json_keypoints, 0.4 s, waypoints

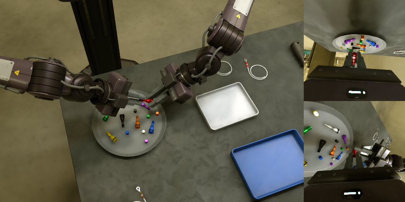R 443 34 98, 0 73 -68, -44 61 66, 9. L 443 74 68, 0 -77 -64, 100 -1 0, 15. Base. Camera 837 -70 824, -45 17 -88, 32 95 1
{"right": {"points": [442.1, -53.7, 179.6, 448.9, 25.3, 88.3, 436.2, 43.0, 107.3]}, "left": {"points": [443.8, 165.9, 145.1, 460.5, 73.6, 68.3, 425.9, 73.7, 68.4]}, "base": [0.0, 0.0, 0.000]}

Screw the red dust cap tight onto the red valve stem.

{"right": {"points": [442.1, -54.1, 179.2, 438.5, 19.7, 82.1, 445.9, 49.0, 114.0]}, "left": {"points": [443.6, 165.3, 144.7, 453.1, 73.0, 67.9, 432.9, 73.1, 68.0]}, "base": [0.1, 0.0, 0.000]}
